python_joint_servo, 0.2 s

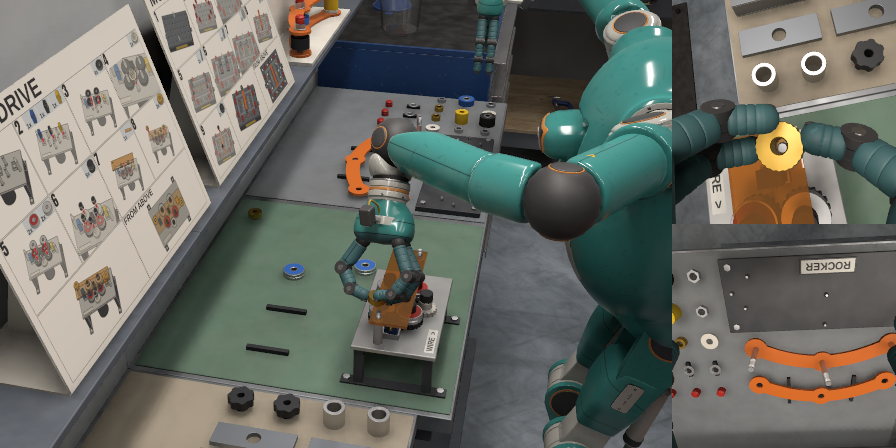R joints 81 92 -38 126 -63 105 150, 321 -295 253, 0 0 -100, -1 100 0, 126, tips 0 -75 146, 12 74 147, -12 74 147. L joints 80 91 -69 115 -109 108 25, 402 488 157, 0 60 -80, 96 -21 -16, 15, tips 0 17 130, 12 -11 129, -12 -20 132. Torso joints 474. Base. Camera 216 1522 919, 20 -83 -52, -97 -23 0
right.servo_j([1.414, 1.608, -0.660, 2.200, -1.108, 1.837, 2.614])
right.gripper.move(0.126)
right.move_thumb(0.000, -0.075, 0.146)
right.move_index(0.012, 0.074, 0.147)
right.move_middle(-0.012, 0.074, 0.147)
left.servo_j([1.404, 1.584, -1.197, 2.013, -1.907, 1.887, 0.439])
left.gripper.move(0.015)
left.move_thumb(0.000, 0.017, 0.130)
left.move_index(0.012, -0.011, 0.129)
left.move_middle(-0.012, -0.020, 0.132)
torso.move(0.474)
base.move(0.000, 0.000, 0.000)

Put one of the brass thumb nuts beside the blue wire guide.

right.servo_j([1.415, 1.608, -0.660, 2.201, -1.107, 1.837, 2.614])
left.servo_j([1.395, 1.586, -1.200, 2.019, -1.902, 1.888, 0.459])
left.gripper.move(0.001)
left.move_thumb(0.000, 0.013, 0.128)
left.move_index(0.012, -0.012, 0.129)
left.move_middle(-0.012, -0.011, 0.128)
